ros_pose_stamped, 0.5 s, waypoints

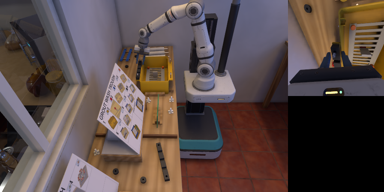R -22 -470 144, 19 -22 -96, 1 98 -22, 35. Base. Camera 1245 -277 964, -73 -11 -67, -8 99 -8
pose: {position: {x: -0.0222, y: -0.4696, z: 0.1438}, orientation: {x: -0.004, y: 0.989, z: -0.112, w: 0.097}}
gripper: {position: 0.0348}
base: {forward: 0.0000, left: 0.0000, turn_left: 0.000}

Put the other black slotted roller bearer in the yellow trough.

pose: {position: {x: -0.0168, y: -0.4683, z: 0.1818}, orientation: {x: -0.003, y: 0.990, z: -0.109, w: 0.094}}
gripper: {position: 0.0302}
base: {forward: -0.0001, left: 0.0000, turn_left: 0.000}
